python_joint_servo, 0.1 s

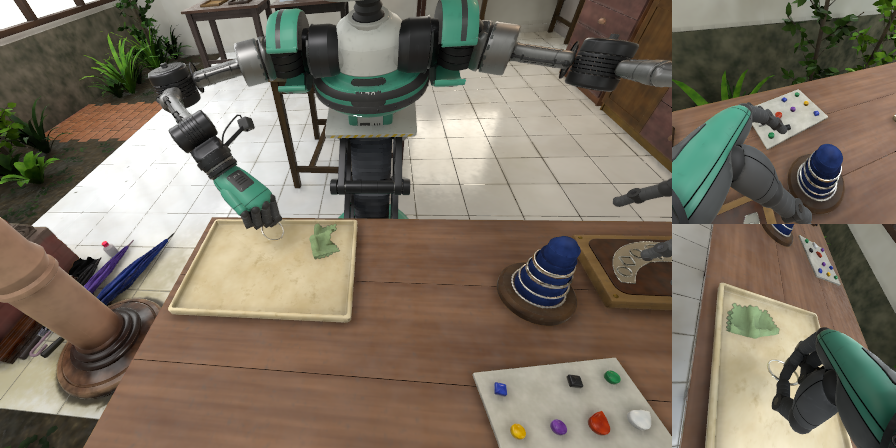R joints 90 69 -75 110 100 -59 -25, 514 -201 69, 1 -1 -100, 49 87 0, 0, tips 18 39 106, 19 52 108, 7 45 63, -10 42 56, -22 42 52. L joints 85 70 -55 70 115 -69 3, 610 394 173, -5 -61 -79, -100 8 1, 96, tips 12 15 122, 21 -92 126, 4 -131 118, -15 -133 108, -36 -120 90. Torso joints 162. Base. Camera 951 39 515, -70 -14 -70, -11 99 -9
right.servo_j([1.565, 1.210, -1.312, 1.916, 1.749, -1.033, -0.434])
right.gripper.move(0.000)
right.move_thumb(0.018, 0.039, 0.106)
right.move_index(0.019, 0.052, 0.108)
right.move_middle(0.007, 0.045, 0.063)
right.move_ring(-0.010, 0.042, 0.056)
right.move_little(-0.022, 0.042, 0.052)
left.servo_j([1.475, 1.221, -0.963, 1.230, 2.005, -1.197, 0.056])
left.gripper.move(0.096)
left.move_thumb(0.012, 0.015, 0.122)
left.move_index(0.021, -0.092, 0.126)
left.move_middle(0.004, -0.131, 0.118)
left.move_ring(-0.015, -0.133, 0.108)
left.move_little(-0.036, -0.120, 0.090)
torso.move(0.162)
base.move(0.000, 0.000, 0.000)

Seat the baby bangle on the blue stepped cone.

right.servo_j([1.576, 1.207, -1.300, 1.913, 1.757, -1.054, -0.429])
right.move_thumb(0.021, 0.057, 0.094)
right.move_index(0.023, 0.034, 0.094)
right.move_middle(0.006, 0.045, 0.063)
right.move_ring(-0.010, 0.042, 0.057)
right.move_little(-0.021, 0.042, 0.051)
left.move_thumb(0.012, 0.014, 0.122)
left.move_index(0.021, -0.093, 0.126)
